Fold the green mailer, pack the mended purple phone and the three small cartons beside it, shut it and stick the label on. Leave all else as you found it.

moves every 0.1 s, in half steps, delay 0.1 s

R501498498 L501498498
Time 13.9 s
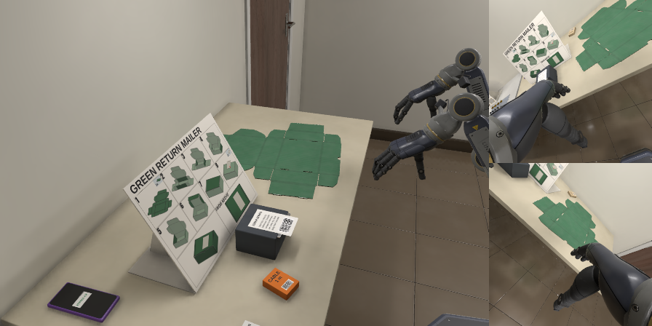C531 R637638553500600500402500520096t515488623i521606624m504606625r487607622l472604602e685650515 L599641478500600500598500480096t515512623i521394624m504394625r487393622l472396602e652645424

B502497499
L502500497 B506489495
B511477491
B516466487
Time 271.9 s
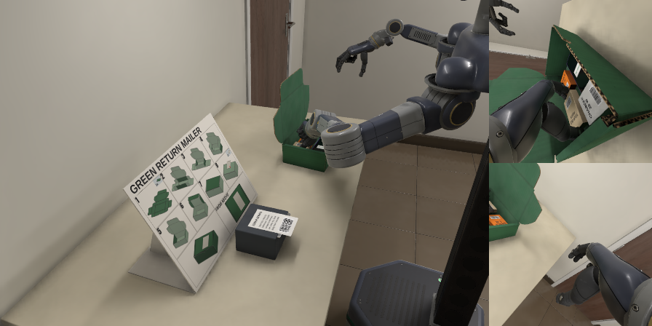C531 R606630661479598503403479512080t515499624i524594625m506594625r490540566l478539560e715605640 L545674571448581527454500411073t516495624i523407626m507407625r490457556l478458551e555611460

L500512500t500492500i500504500m500504500
L502504501t500501500i500499500m500499500
Lt500502500i501498500m500498500
Lt500502500i501496500m500496500
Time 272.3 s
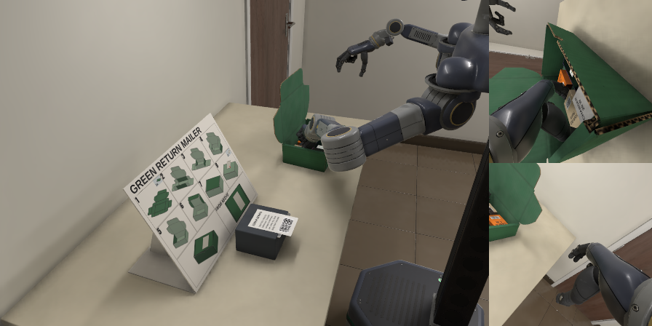C531 R606630661479598503403479512080t515499624i524594625m506594625r490540566l478539560e715605640 L545675572448581528454501411076t516498624i523407626m506407625r490457556l478458551e555612461

Lt501502500i501495500m500495500
Lt500506500i501492500m500497500r500500503l500502504
Lt500504500i502493499r500501504l500501503
Lt499502500i502494499r500502507l501502506
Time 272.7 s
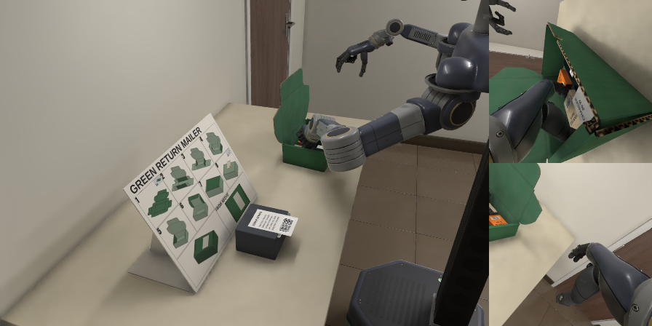C531 R606630661479598503403479512080t515499624i524594625m506594625r490540566l478539560e715605640 L545676572448581528454501411087t516503624i523400626m506402625r490457557l478459553e555612461

Lt499499500i502496499r500501504l500500503
Li502497499r500499503l500500503
Lm500501500r500500502l500500502
hold
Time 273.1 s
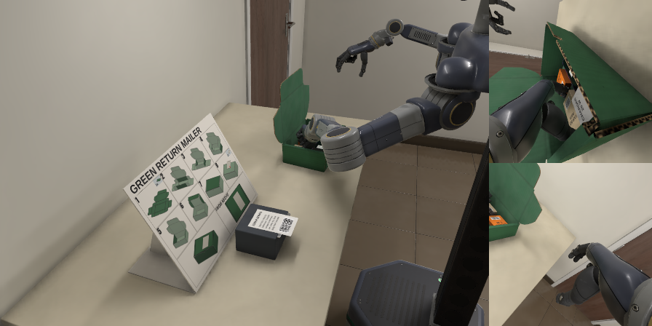C531 R606630661479598503403479512080t515499624i524594625m506594625r490540566l478539560e715605640 L545676572448581527454500411089t515503624i524396625m506402625r490458563l478460557e555612461

R499498497500498500500 L501492498i502500500r500500502
R488494486501486505500 L501454498r500500502l500500501
R475488476502472513500t500501501i500499501 L498412499t500499500i500506501m500501500r500501502l501501501
R470486473501464514500 L495394492502504497500i499507501
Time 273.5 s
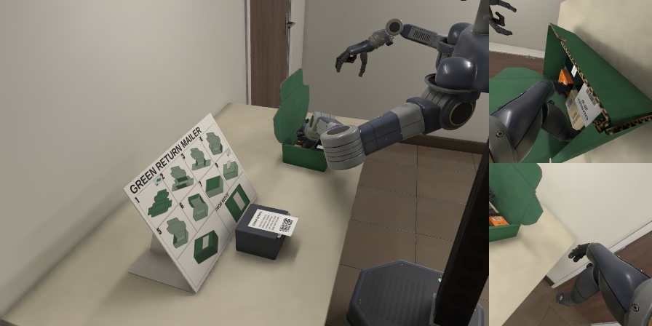C531 R604630659476597501403476505080t515499624i524594625m506594625r490540566l478539560e713609641 L544669572448581527454500411089t515503624i525396625m506403625r490459565l478460559e554606460

R470488473501464514500i500499500m500499500 L489394487504508493500t500498500i499506500m500502500
R470488473502466513500e464526514 L480400479506512490500i499504500m500502500e513488463
R471488474502466513500e463520515 L472406469509520485500t500493501i499501500m500503500r500500499e523542458
R470486473501466514500t501504500i500498500m500497500e460524513 L465414461511526481500t500497500i500501500m500501500r499500500
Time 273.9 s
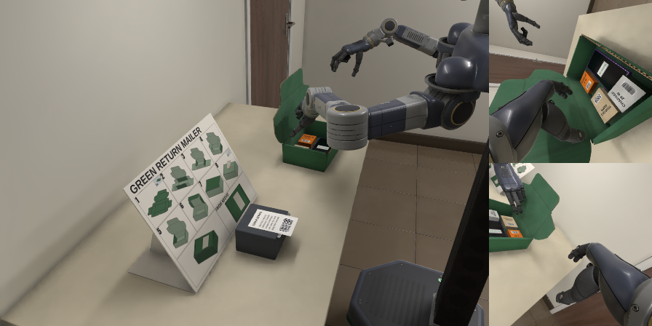C531 R597627654467594495408466478078t514500625i524593625m506593625r490540566l478539560e705615644 L541647569455583533448506415081t515501624i524404625m506405625r490460566l479461559e557600453

R468488472501466514500t501500499i499500500m500500499e454522515 L463422460512528479500t500490501i500505501m500505500r500500498l500500499
R469488474503466514500t500504501i500497501m500497500e451516515 L462430461513528478500t500501500i500502500m500502500r500500501l500500501
R469488474502466513500t500498500i500501500m500501500e450514514 L461438460513528478500t500497500i500502500m500502500r501500500l500500501
R469486474501466514500t500499500e445510514 L461446460513528478500t500492500i500503500m500504500r500500498l500499499
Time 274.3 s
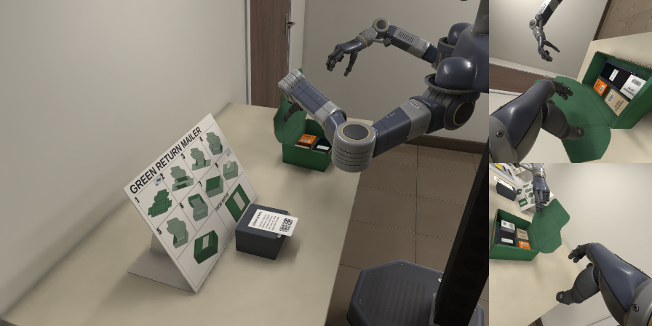C531 R589624648459590486421458455074t515502625i524592626m506591625r490540566l478539560e695619647 L534630561477584549433523429072t515495625i524407626m506409625r490460566l479461559e558607452

R469488474501464514500i500501499e443508513 L461454460513528478500t500502500i500499500m500501500r499500500l500499500
R469488474501464514500t500501500i500499500m500498500 L460462462513528478500i500501500m500499500r499500501l500500501
R469488474502466513500t500500499i500499500m500499500 L461468463511526478500t500507499l500501501
R469488474502466513500m500501500 L461472463511526478500
